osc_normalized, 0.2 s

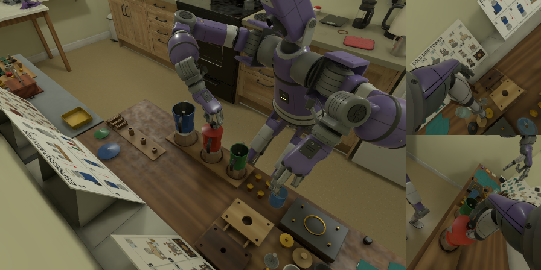R 414 -41 210, -2 1 -100, -15 99 1, 28, tips 15 25 125, 24 67 126, 6 69 125, -10 42 58. L 459 340 303, 0 0 -100, -100 0 0, 93, tips 15 7 125, 24 -101 125, 6 -101 125, -10 -40 66. Base. Camera 865 512 832, -42 -58 -70, -81 59 0

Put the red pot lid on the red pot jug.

[-0.004, -0.005, 0.000, -0.014, 0.004, 0.579, 0.31, 0.000, 0.000, 0.000, -0.006, -0.005, 0.000, 0.000, 0.000, 0.000, 0.000, -0.012, 0.022, 0.000, 0.000, 0.000, 0.000, 0.000, 0.000, -0.94, 0.000, 0.000, 0.000, 0.000, 0.000, 0.000, 0.000, 0.000, 0.000, 0.000, 0.000, 0.000, 0.000, 0.000, 0.000]
